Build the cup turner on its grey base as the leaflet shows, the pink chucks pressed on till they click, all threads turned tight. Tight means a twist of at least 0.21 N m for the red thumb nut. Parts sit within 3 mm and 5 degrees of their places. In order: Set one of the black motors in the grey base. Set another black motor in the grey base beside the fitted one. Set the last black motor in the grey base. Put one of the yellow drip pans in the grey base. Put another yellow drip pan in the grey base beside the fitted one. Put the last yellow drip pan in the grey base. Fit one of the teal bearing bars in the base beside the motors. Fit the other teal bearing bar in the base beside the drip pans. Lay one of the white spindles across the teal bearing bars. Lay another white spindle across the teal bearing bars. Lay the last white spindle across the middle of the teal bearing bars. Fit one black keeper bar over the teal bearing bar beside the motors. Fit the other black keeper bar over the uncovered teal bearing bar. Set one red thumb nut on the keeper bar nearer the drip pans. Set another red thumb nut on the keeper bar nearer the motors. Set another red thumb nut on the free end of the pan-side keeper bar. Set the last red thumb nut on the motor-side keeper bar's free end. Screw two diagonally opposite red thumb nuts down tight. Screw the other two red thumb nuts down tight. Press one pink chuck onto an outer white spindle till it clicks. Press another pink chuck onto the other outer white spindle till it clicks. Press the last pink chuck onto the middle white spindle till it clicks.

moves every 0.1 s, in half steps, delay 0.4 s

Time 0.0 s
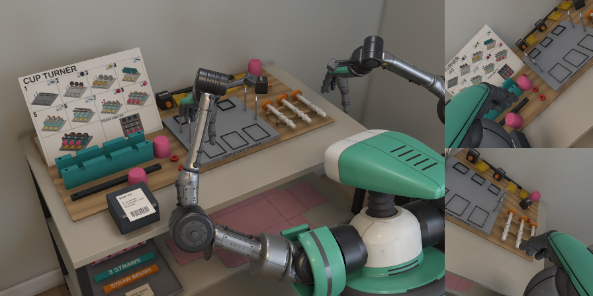C537 R583694560501600500464500593096t515488623i521606624m504606625r487607622l472604602e665690539 L490687515500600500535500406096t515512623i521394624m504394625r487393622l472396602e482708447

hold
R501490497e494500506 L502490496
R503472493503500501500e488494512 L503472493503500501500e502476496
R504452491e484482512 L504452491e504460495
R503444493e484472508 L503446493e504452500
R502452499e487470505 L501452497e504454502
R499470505e493474504 L497468507e501462497
R495490510497500499500e495490508 L496490512497500499500e499478498
R496504509e495502508
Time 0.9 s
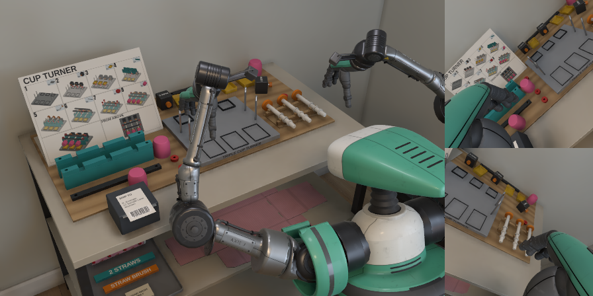C537 R583686559500600501464499593096t515488623i521606624m504606625r487607622l472604602e662686541 L490678513500600502535502406096t515512623i521394624m504394625r487393622l472396602e483701447

L498506504
hold
hold
hold
B501500502
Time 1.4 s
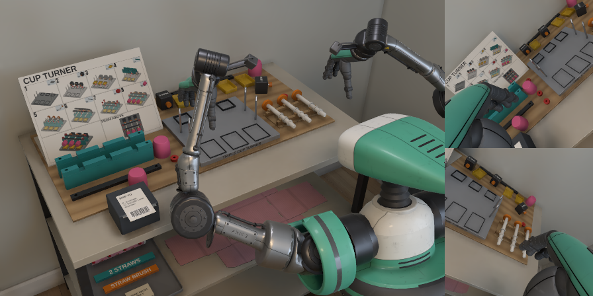C537 R583683560501600500464500593096t515488623i521606624m504606625r487607622l472604602e661684542 L490675515500600500535500406096t515512623i521394624m504394625r487393622l472396602e483696447

B505502511
B512505526
B521508544
B528511558
B532514568
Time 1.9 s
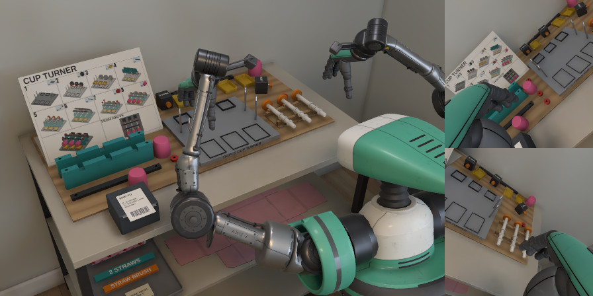C537 R582682560500600500463500593096t515488623i521606624m504606625r487607622l472604602e660684543 L489675514500600500536500407096t515512623i521394624m504394625r487393622l472396602e483696446

R497500502 B534515572
B534515573
B532514569
B528512560
B522509547
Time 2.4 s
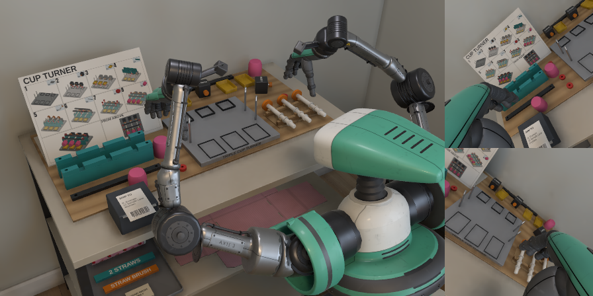C537 R542683562501600500443500582096t515488623i521606624m504606625r487607622l472604602e627684561 L463675496500600500556500417096t515512623i521394624m504394625r487393622l472396602e473696431

B515506531
B507502515
B505500511
B510499519
B518499534
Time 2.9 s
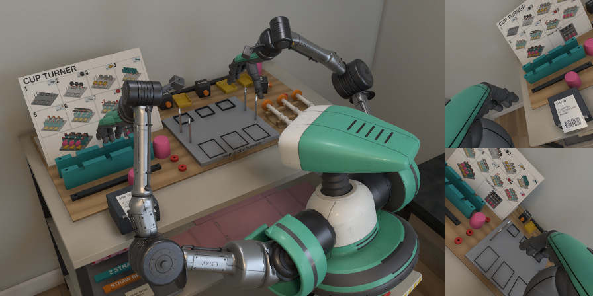C537 R514683557501600500430500572096t515488623i521606624m504606625r487607622l472604602e593684571 L446675479500600500569500428096t515512623i521394624m504394625r487393622l472396602e467696414

B526499547
B531500558
B535500565
B536500567
B535500566
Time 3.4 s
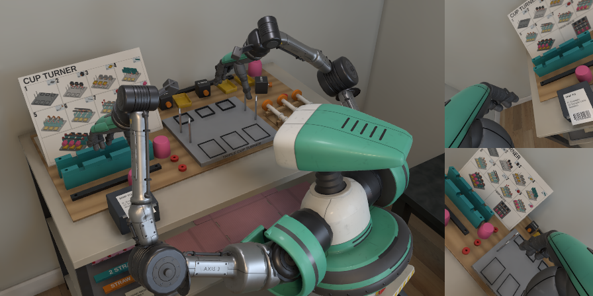C537 R498683554500600500423500564096t515488623i521606624m504606625r487607622l472604602e579684576 L440675470500600500577500436096t515512623i521394624m504394625r487393622l472396602e467696408

B533500561
B528500554
B522500542
B515500528
B507499513
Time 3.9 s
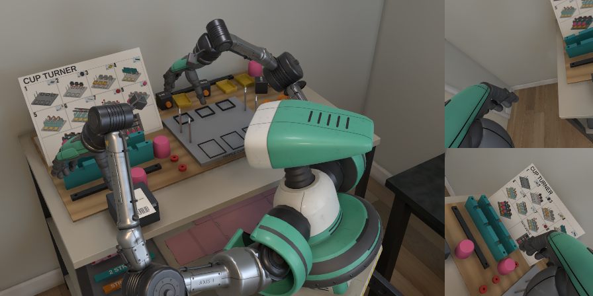C537 R466683544500600500411500545096t515488623i521606624m504606625r487607622l472604602e539684583 L427675448500600500589500454096t515512623i521394624m504394625r487393622l472396602e468696394

hold
hold
hold
hold
hold
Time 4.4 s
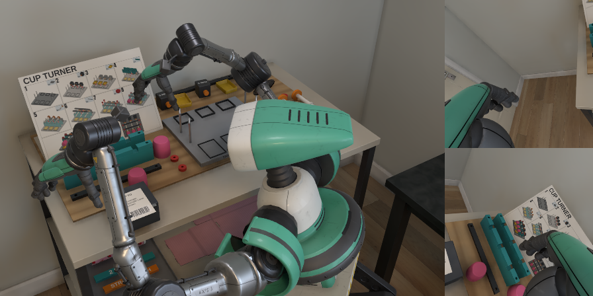C537 R456683539501600501408500538096t515488623i521606624m504606625r487607622l472604602e524684583 L425675440500600500592500461096t515512623i521394624m504394625r487393622l472396602e469696389

hold
hold
hold
hold
hold
